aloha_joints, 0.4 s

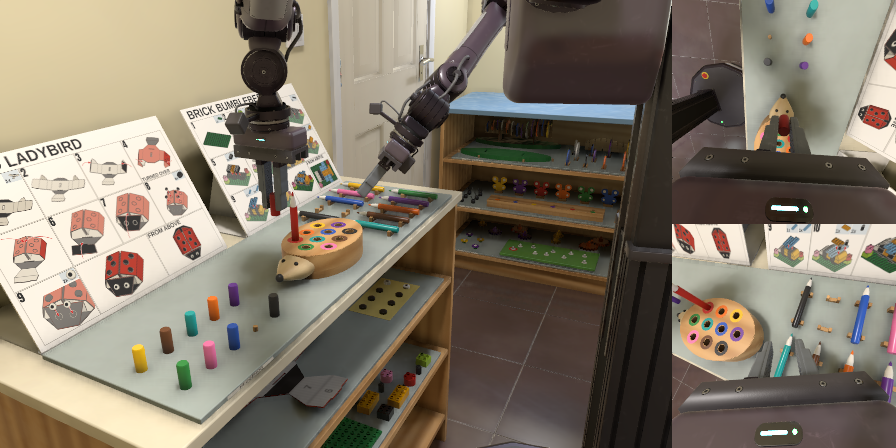R joints 64 74 -114 128 -2 -38 -86, 411 -187 96, 59 25 -77, 21 -97 -15, 32. L joints 99 29 -113 98 -71 5 56, 479 119 168, 0 0 -100, 98 -20 0, 15. Torso joints 809. Base. Camera 108 920 468, 29 -88 -36, -95 -30 -3
[1.729, 0.510, -1.970, 1.702, -1.232, 0.090, 0.981, 0.14, 1.117, 1.291, -1.991, 2.229, -0.031, -0.661, -1.505, 0.29, 0.809, 0.000, 0.000, 0.000]

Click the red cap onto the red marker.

[1.782, 0.381, -1.987, 1.653, -1.217, 0.162, 1.061, 0.00, 1.238, 1.409, -1.882, 2.183, -0.595, -0.493, -1.125, 0.29, 0.810, 0.000, 0.000, 0.000]
